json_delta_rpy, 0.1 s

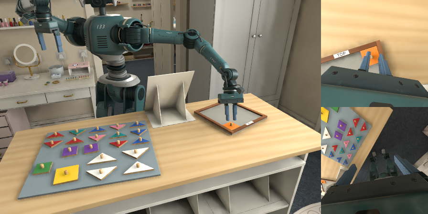R 416 17 405, 0 0 -100, 0 -100 0, 110. L 87 800 64, 32 21 -92, 55 -83 0, 24. Base. Camera 1074 1006 613, -76 -47 -45, -51 86 -4

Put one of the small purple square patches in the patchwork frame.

{"left": {"position": {"x": 19.2, "y": -10.0, "z": 7.7}, "rotation": {"roll": 0.1, "pitch": 0.0, "yaw": -3.3}}}
